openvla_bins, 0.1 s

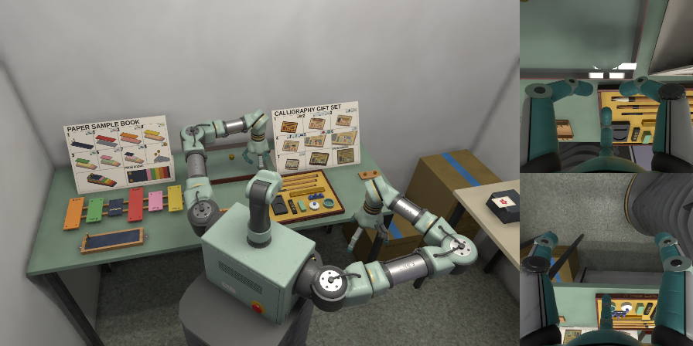R 373 230 1314, -1 74 67, -96 -18 19, 142, tips 0 -82 147, 71 41 147, -71 41 147. L -10 -38 1641, -1 74 67, 73 -45 51, 41, tips 0 28 132, 25 -15 132, -25 -14 132. Base. Camera 1159, 1 -74 -67

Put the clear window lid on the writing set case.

128 128 128 128 128 128 255 128 128 128 128 128 128 128 128 128 114 120 137 128 128 128 74 128 128 128 128 128 128 128 128 128 128 128 128
